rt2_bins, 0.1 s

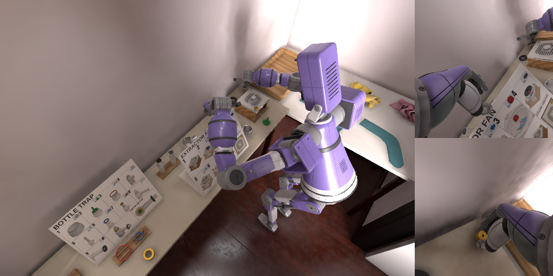R 681 -219 873, 0 0 -100, 61 -79 0, 18, tips 15 28 124, 24 61 126, 7 62 125, -10 40 64. L 445 300 1183, 0 0 -100, -95 30 0, 33, tips 15 -23 124, 24 -71 126, 7 -71 125, -10 -40 66. Base. Camera -111 815 2097, 43 -37 -82, -67 -74 -2

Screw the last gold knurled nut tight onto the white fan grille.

0 128 128 136 128 128 128 248 128 128 128 128 128 128 128 128 128 128 128 127 128 128 128 128 128 128 166 128 128 128 128 128 128 128 128 128 128 128 128 128 128 128
